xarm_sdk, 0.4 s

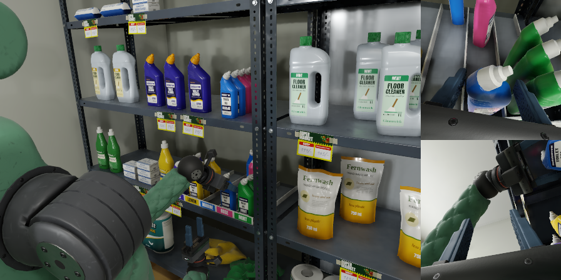R 717 -46 -1, 0 0 100, 99 -16 0, 55. L 854 -134 98, 72 -37 -59, -45 -89 0, 69. Base. Camera -236 -583 642, 86 41 -29, 41 -91 -6
right.set_servo_cartesian([716.6, -46.4, -1.4, 0.0, 0.0, -99.0])
right.set_gripper_position(424)
left.set_servo_cartesian([854.2, -133.8, 98.4, -179.9, -54.1, -26.9])
left.set_gripper_position(536)
base.move(0.0, 0.0, 0.0)

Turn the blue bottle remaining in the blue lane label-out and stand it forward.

right.set_servo_cartesian([716.4, -46.5, -1.2, 0.0, 0.0, -99.0])
left.set_servo_cartesian([821.1, -101.7, 114.1, -180.1, -52.5, -27.2])
left.set_gripper_position(459)
base.move(-0.1, 0.1, 0.0)
